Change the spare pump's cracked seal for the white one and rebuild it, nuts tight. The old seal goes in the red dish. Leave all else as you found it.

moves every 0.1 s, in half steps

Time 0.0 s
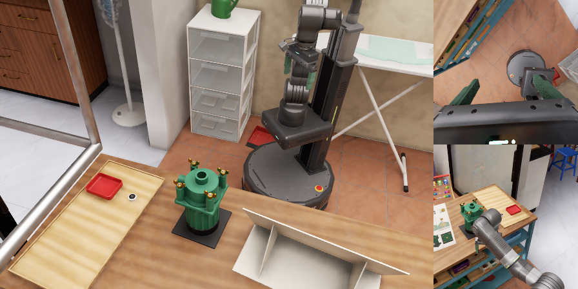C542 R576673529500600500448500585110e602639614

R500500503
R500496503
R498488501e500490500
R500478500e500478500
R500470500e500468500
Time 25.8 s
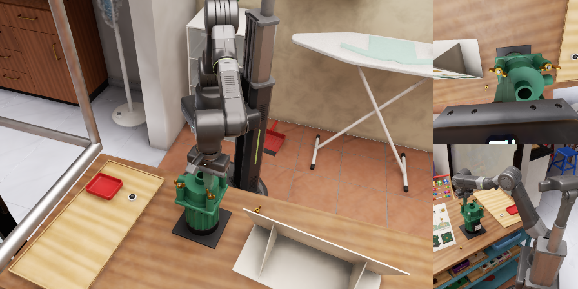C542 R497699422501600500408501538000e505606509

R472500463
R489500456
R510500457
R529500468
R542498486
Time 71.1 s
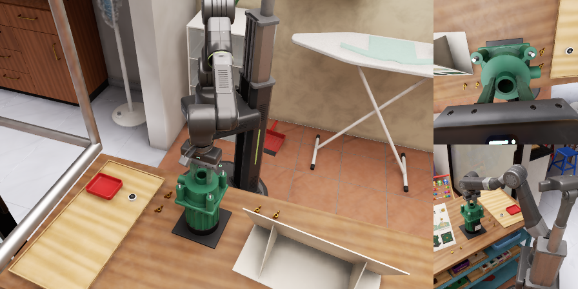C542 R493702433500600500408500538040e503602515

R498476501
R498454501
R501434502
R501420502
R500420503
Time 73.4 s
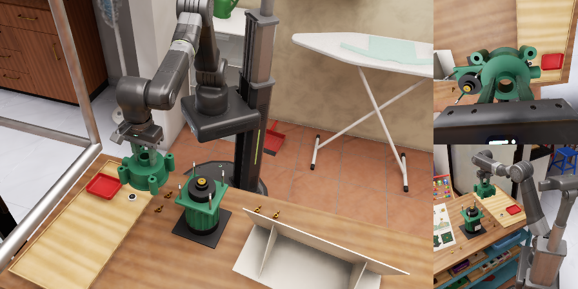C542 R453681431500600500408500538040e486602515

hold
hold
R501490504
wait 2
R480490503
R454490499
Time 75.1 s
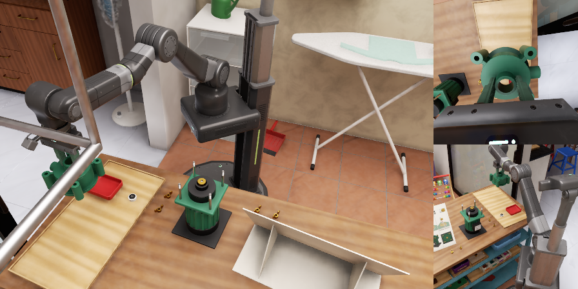C542 R398686428500600500407500538040e458623501

R441564502
R458576501
R476586501
R488590501
R497590502
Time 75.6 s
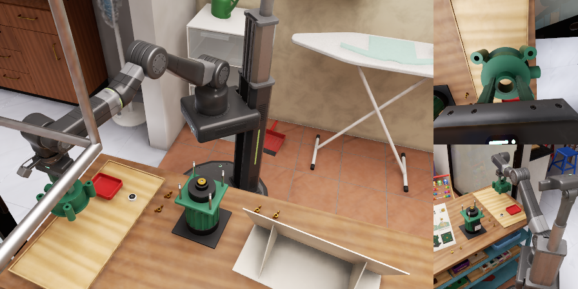C542 R388712428500600500407500538040e450635497

R502590503
R504590505
R505584504
R504568505
R502548503
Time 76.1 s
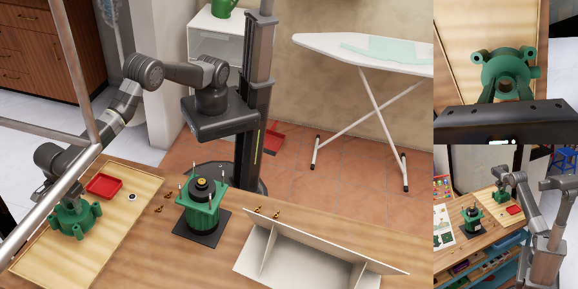C542 R388737428500600500407500538040e447644493

R502528503
R504516502
hold
R502492503
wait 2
R500500503500500500520
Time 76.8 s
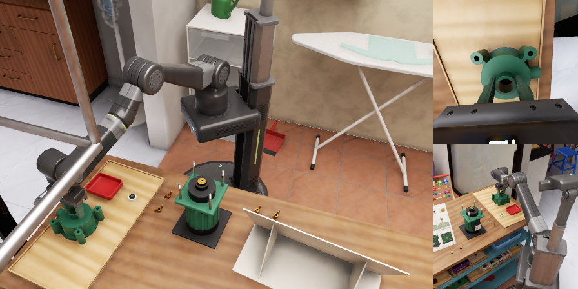C542 R389741428500600500407500538040e447646491

R500498503
hold
hold
hold
hold
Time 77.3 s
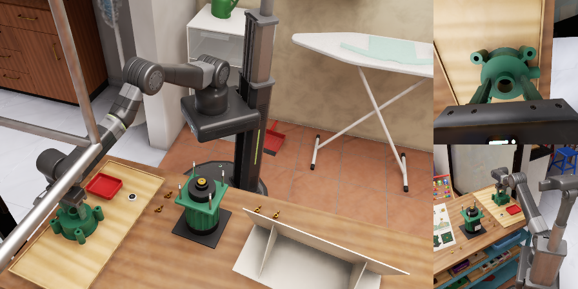C542 R388741428500600500407500538060e446647491

R502484503
R502460503
R502436503
R502420503
R504408502
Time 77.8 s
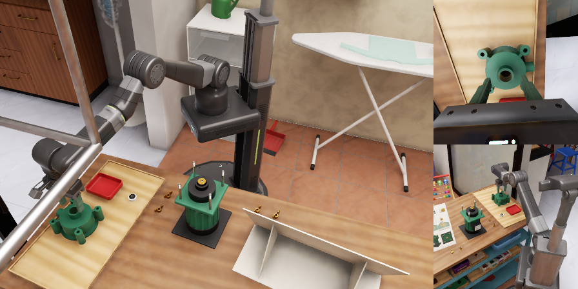C542 R388729428500600500407500538060e448641494

R510402503
R520400503
R532402503
R551414504
R569428505
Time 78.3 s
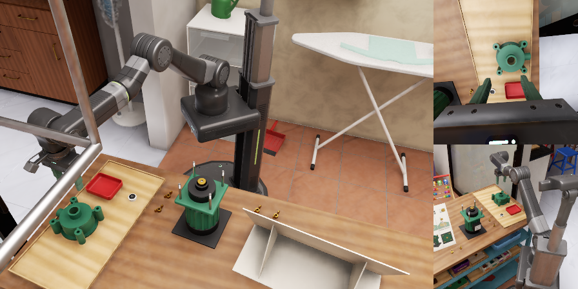C542 R394705428500600500407500538060e455628499

R583448507
R594468509
R600484507
R603492507
R602498508
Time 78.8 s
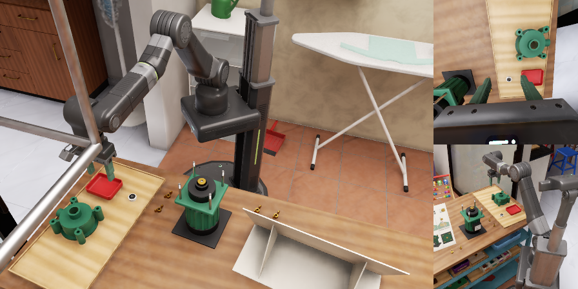C542 R422695430500600500408500538060e470613506

R602498508
R602498508
R602498508
R603498507
R603496507
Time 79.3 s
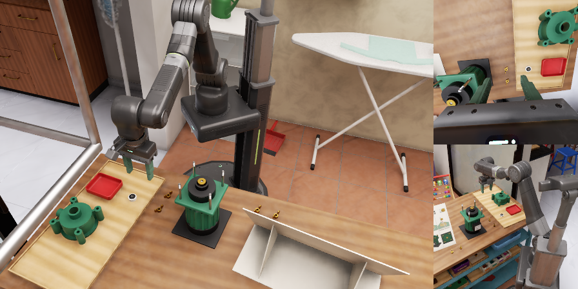C542 R450695431500600500408500538060e484605512

R602498508
R602498508
R600498507
R600498507
R596504508
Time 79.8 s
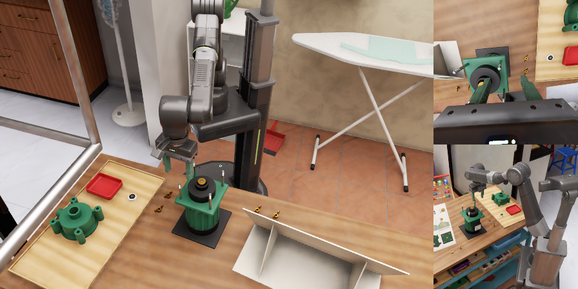C542 R478695433499600500407500538060e497601516

R588512507
R564520505
R532528503
R511522502
R502510503
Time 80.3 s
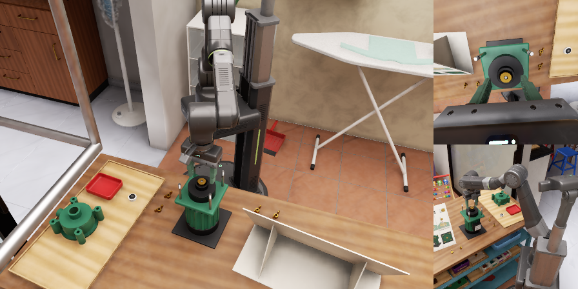C542 R493701433500600500408500538060e503601516

hold
hold
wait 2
R498498501
R497498500
hold
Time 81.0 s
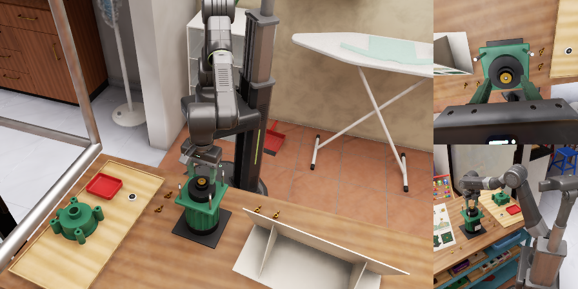C542 R493701433500600500407500538060e503601516

hold
hold
R500516503
R500532503
R498534501
R498526501
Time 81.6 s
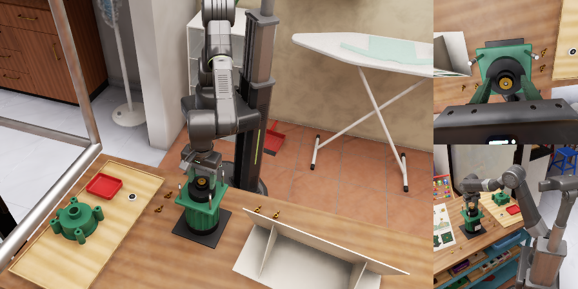C542 R493707433500600500407500538060e503603514

R500514503
hold
hold
R500498503500500500460
R500498503500500500460
R498498501500500500460
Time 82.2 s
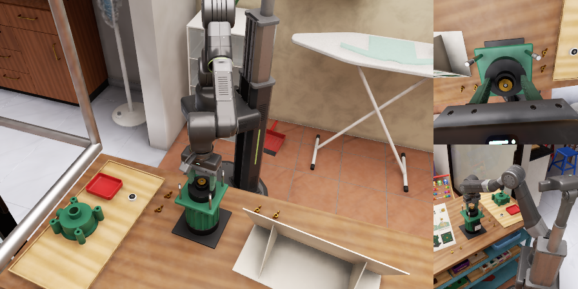C542 R493708433500600500407500538056e503603513

hold
R500500503499500498460
R500500503499500498490
R500500503500500500490
R501500502500500500490
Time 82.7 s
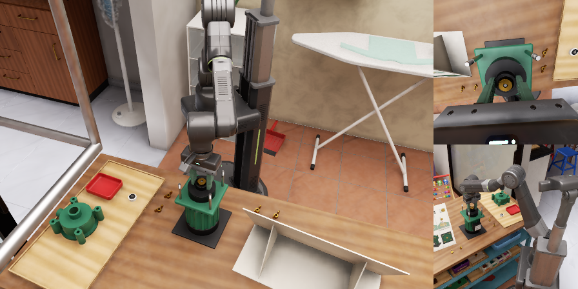C542 R493708433500600500407500538041e503603513

hold
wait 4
R498482501
R498466501
R500454503
R500450503
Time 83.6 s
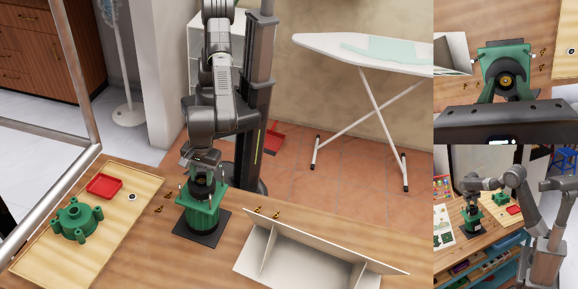C542 R493702433501600500407501538041e502601516

R500448503
R495448504
R472446503
R446448505
R420468507
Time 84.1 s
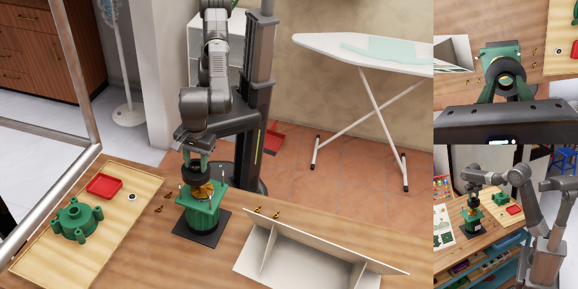C542 R487688434501600500407501538041e500598520

R402490509
R394498510
R396498511
R396498511
R393498511
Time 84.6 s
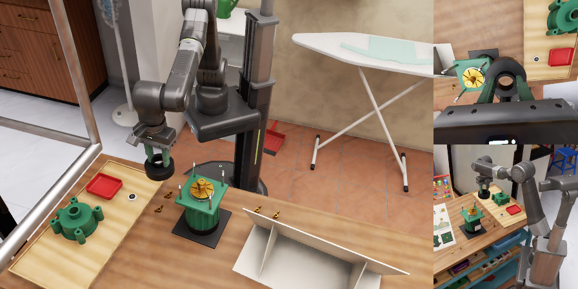C542 R458687436501600500407501538041e488600519

R396502511
R397508510
R403524511
R410546510
R428566507
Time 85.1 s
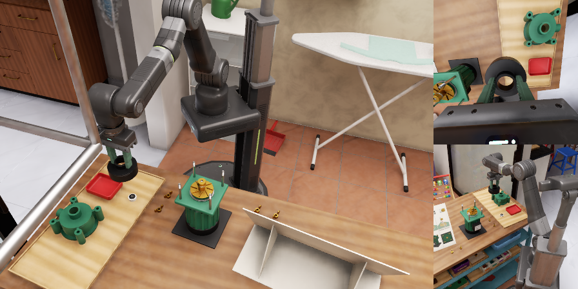C542 R430693438501600500407501538041e475606514

R448582507
R468594507
R481600504
R491602504
R497602502
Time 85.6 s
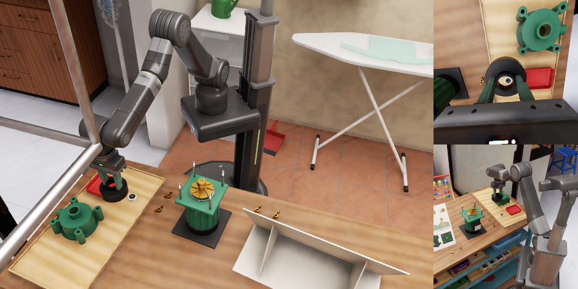C542 R421720439501600500407501538041e467615505

R501600502
R502596503
R502580503
R501560502
R501540502
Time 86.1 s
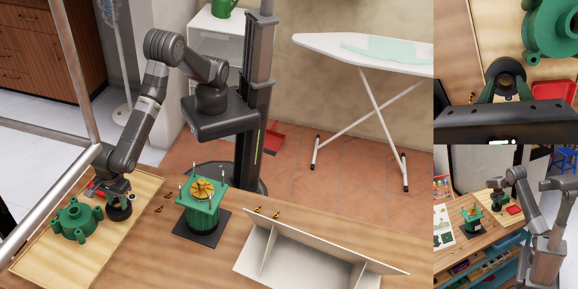C542 R421744439501600500407501538041e464626496

R501524504
R501510504
hold
R501500502
hold
R501500502500500500519
hold
R501496502
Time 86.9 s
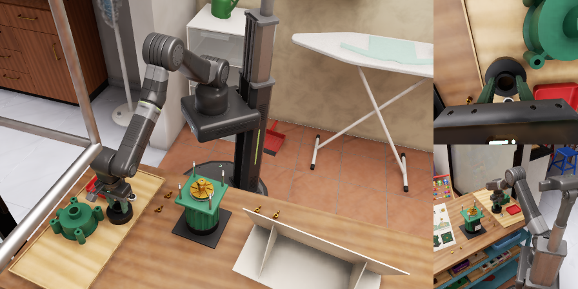C542 R421747439500600500407500538041e463628495

R501482502
R501462502500502500497
R502438503500514500500
R502418503500528500500
R501406502500532500500
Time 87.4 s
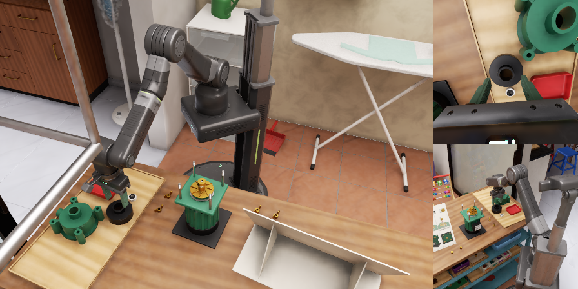C542 R421735439500600500412500548052e465621500

R501402502500532500500
R508400501500532500500
R518402501500532500500
R531406502500532500500
R544414499500534500500
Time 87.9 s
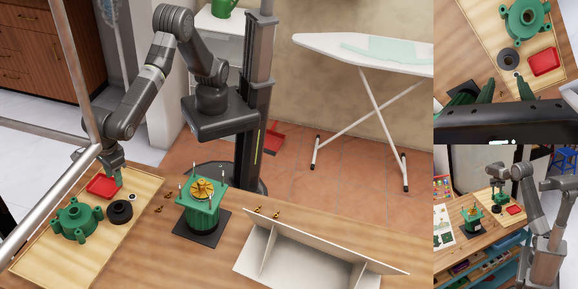C542 R425708439500600500431500573044e471610509

R563428497500532500500
R579444495500532500500
R592464496502532499500
R596482495502532499500
R598494494499532498500
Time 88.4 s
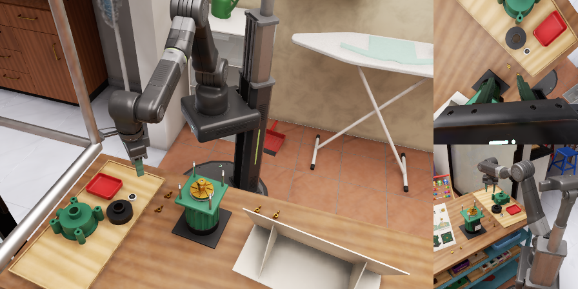C542 R447695437500600500457500590044e483603515

R599498495499532498500
R599498495500532500500
R598498494500534500500
R599498495499534498500
R598500494499532498500
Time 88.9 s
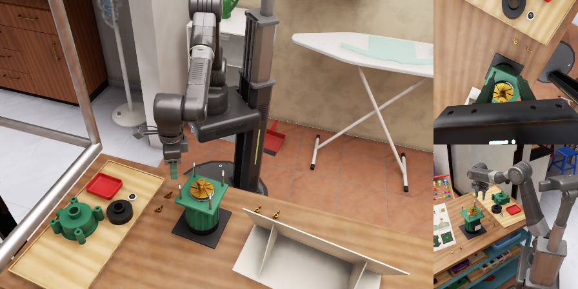C542 R475695435500600500488500599044e495600518

R591504494500532500500
R579508495500532500500
R552516499500532497500
R524522502500530497500
R507514502500518500500
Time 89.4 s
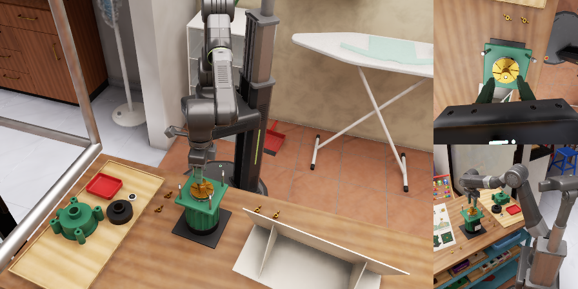C542 R492699433500600500519500598044e502601517

R501502502
hold
R498498501499500498500
hold
R500502503
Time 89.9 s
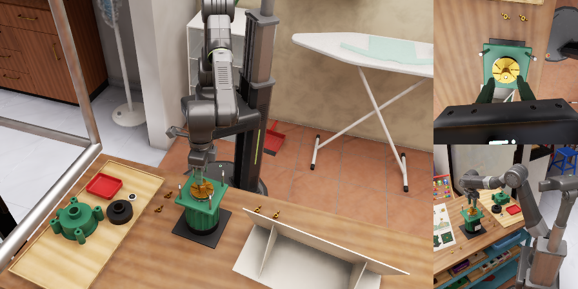C542 R493699433500600500521500598044e502601517

R500514503
R501528502
R501528502
R500522503
R500512503
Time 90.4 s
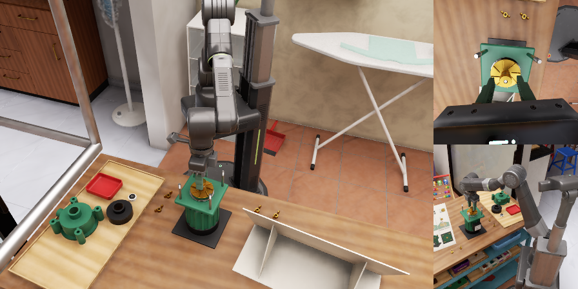C542 R493705433500600500521500598044e503602514

hold
hold
R498498501500500500460
R498498501500500500460
R500498503500500500460
R500498503500500500460
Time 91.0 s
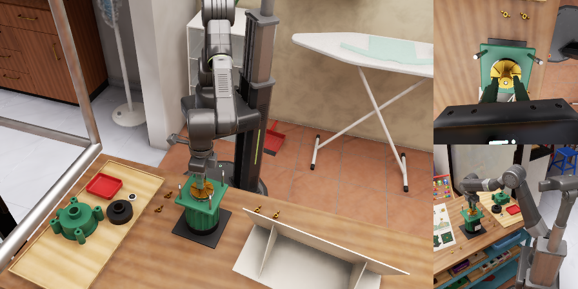C542 R493706433500600500521500598025e503602514

hold
hold
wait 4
R500498503500456500500
R500498503500412500500
R500498503500398500500
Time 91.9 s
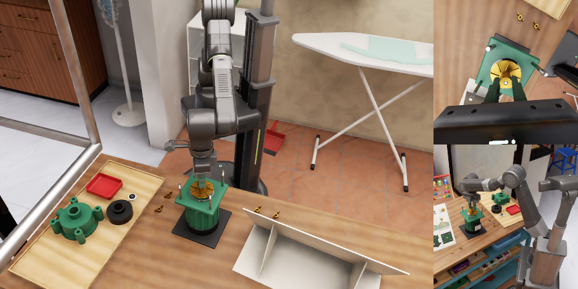C542 R493706433500600500479500598023e503602514

R500498503500396500500
R500498503500396500500
R500498503500396500500
R500498503500396500500
R500498503500398500500
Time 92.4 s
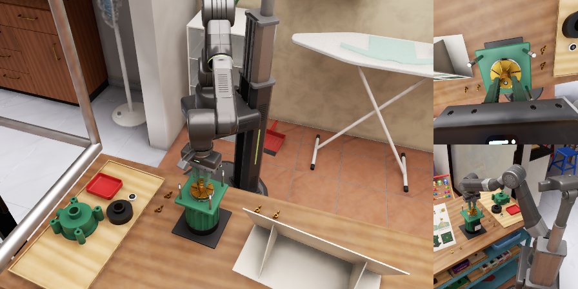C542 R493706433500600500406500534023e503603514

R500498503499398498500
R500498503499396498500
R500498503500396500500
R500498503500396500500
R500498503500396500500
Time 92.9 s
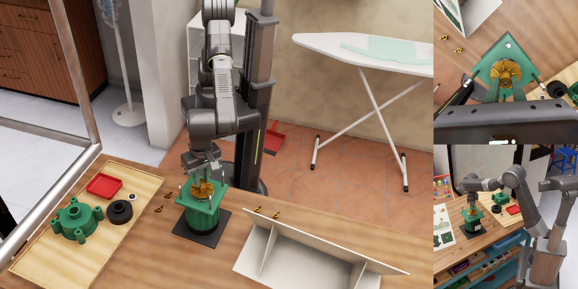C542 R493706433500600501420500440023e503603514

R500498503500398500500
R500498503500398500500
R500498503499396498500
R500498503499396498500
R500498503500396500500
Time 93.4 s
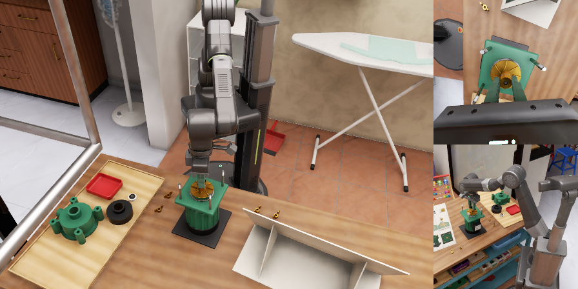C542 R493706433500600500507500400023e503603514

R500498503500396500500
R498498501500396500500
R498498501498396501500
R498498501498398501500
R498498501500398500500
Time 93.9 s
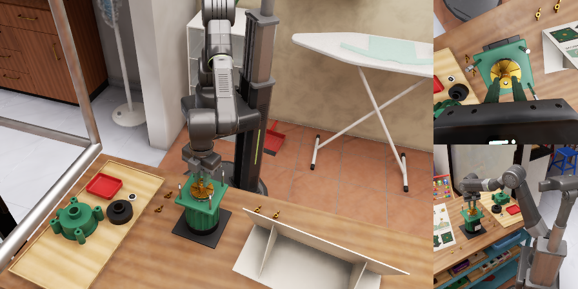C542 R493706433500600500588501452023e503603514

R498498501500404500510
R498498501500440500509
hold
hold
R500500503499508498500
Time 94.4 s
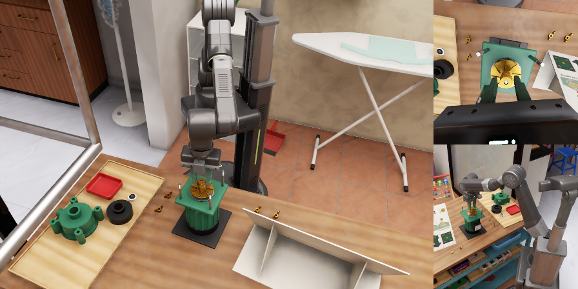C542 R493706433500600500599500485032e503603514

R500500503499546498500
R500498503500586500500
R500498503501602502500
R501498502500606500500
R501500502500606500500
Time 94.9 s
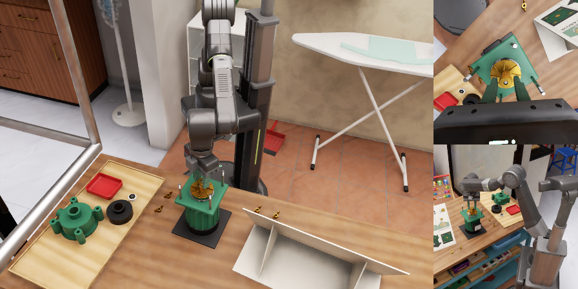C542 R493706433500600500554500416032e503602514

R500500503500606500500
R500498503500606500500
R500498503500606500500
R498498501500606500500
R498500501500606500500
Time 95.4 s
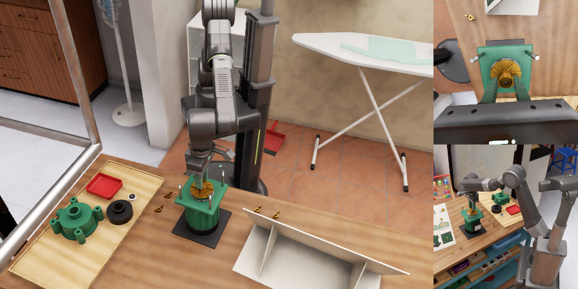C542 R493706433500600500457500410032e503602514

R500498503500606500500
R500498503500606500500
R501498502500606500500
R501500502500606500500
R500500503499606498500
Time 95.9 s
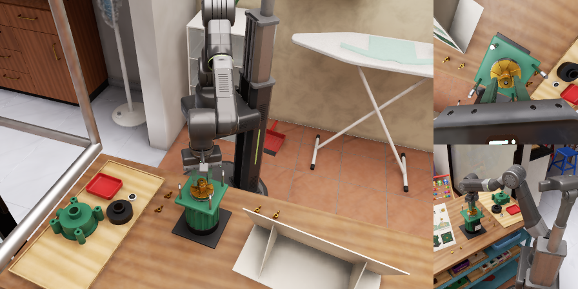C542 R493706433500600500400500490032e503602514

R500498503499606498500
R498498501502606499500
R498498501502606499500
R498500501500606500500
R500498503500606500500
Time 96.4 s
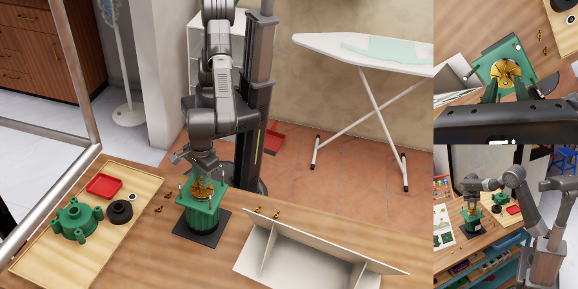C542 R493706433500600500440500580032e503602514

R501498502500606500500
R500498503500606500500
R500498503500606500500
R500498503500606500500
R500500500500606500500
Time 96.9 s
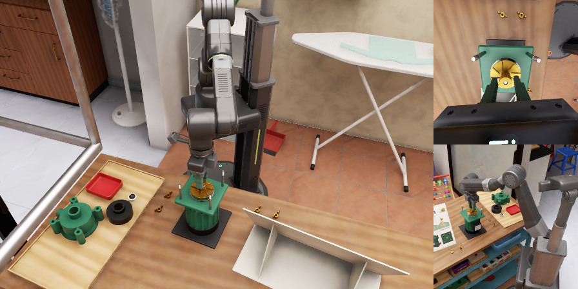C542 R493705433500600500537500593032e503602514

R498500501500606500500
R500498503500606500500
R500498503500598500500
R500498503498560501500
R500498503498520501500
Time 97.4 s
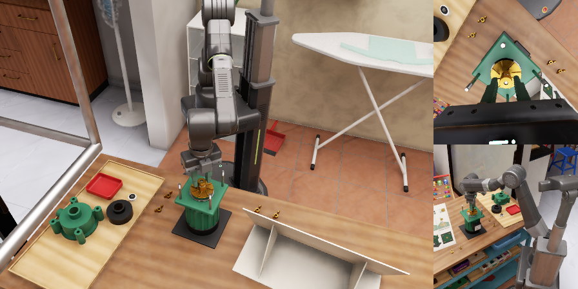C542 R493705433500600500592500540032e503602514

R501498502
R501500502500500500468
hold
hold
hold
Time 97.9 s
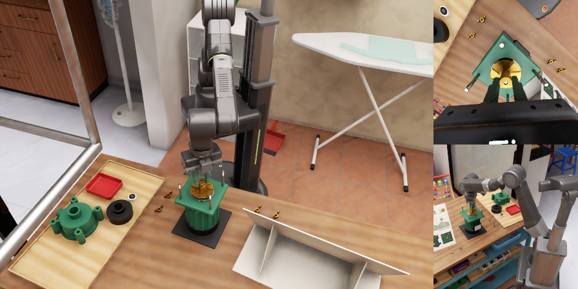C542 R493706433499600500592501540024e503602514

hold
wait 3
R500498503500454500500
R500498503500408500500
R500498503500396500500
R500498503500394500500
